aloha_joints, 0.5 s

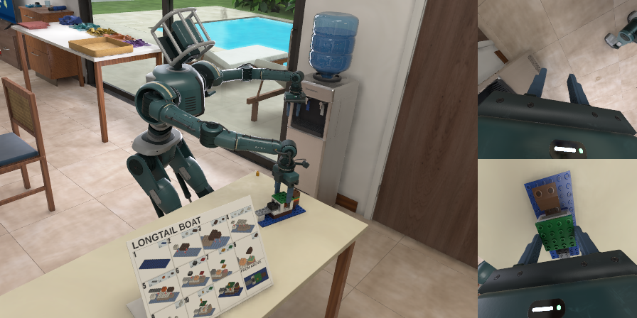R joints 81 15 -84 36 82 -85 -36, 637 -206 83, 1 0 -100, 84 -55 1, 63. L joints 72 74 -66 79 84 -96 -55, 448 521 156, 0 0 -100, -86 -51 0, 41. Torso joints 326. Base. Camera 989 -1588 967, -33 82 -46, 92 40 6
[1.259, 1.287, -1.156, 1.383, 1.462, -1.674, -0.965, 0.38, 1.419, 0.268, -1.473, 0.627, 1.434, -1.485, -0.633, 0.57, 0.326, 0.000, 0.000, 0.000]

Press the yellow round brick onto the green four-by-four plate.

[1.261, 1.287, -1.155, 1.383, 1.462, -1.678, -0.966, 0.38, 1.443, 0.284, -1.532, 0.659, 1.487, -1.472, -0.615, 0.66, 0.325, 0.000, 0.000, 0.000]
